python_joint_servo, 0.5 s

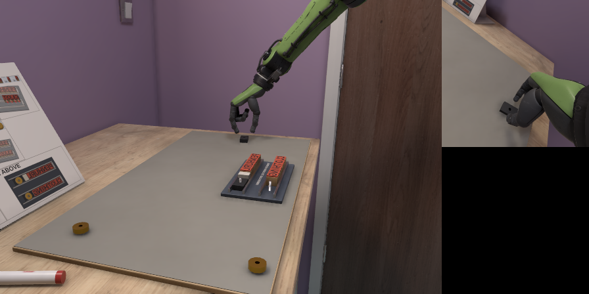R joints -54 66 44 22 109, 86 -733 49, 1 11 -99, 66 -75 -7, 19, tips 15 23 124, 15 71 126, 6 44 74, -10 40 66. Torso joints 887. Base. Camera 846 51 320, -62 -73 -29, -76 65 0
arm.servo_j([-0.943, 1.150, 0.764, 0.393, 1.911])
arm.gripper.move(0.019)
arm.move_thumb(0.015, 0.023, 0.124)
arm.move_index(0.015, 0.071, 0.126)
arm.move_middle(0.006, 0.044, 0.074)
arm.move_ring(-0.010, 0.040, 0.066)
torso.move(0.887)
base.move(0.000, 0.000, 0.000)

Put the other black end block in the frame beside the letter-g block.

arm.servo_j([-0.817, 1.066, 0.710, 0.359, 1.769])
arm.gripper.move(0.008)
arm.move_thumb(0.015, 0.029, 0.124)
arm.move_index(0.015, 0.061, 0.126)
arm.move_middle(0.006, 0.044, 0.075)
arm.move_ring(-0.010, 0.040, 0.065)
